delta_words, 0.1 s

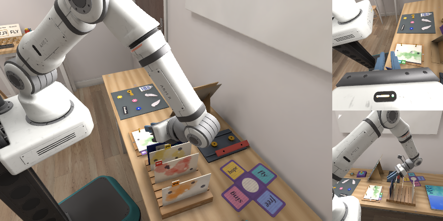R -58 458 486, -63 51 59, 74 16 65, 16. Base. Camera 669, -1 62 78, 100 2 0

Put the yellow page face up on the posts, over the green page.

R right 23 down 2 near 4 tipaway 1 ccw 12 tipright 4 B500500500
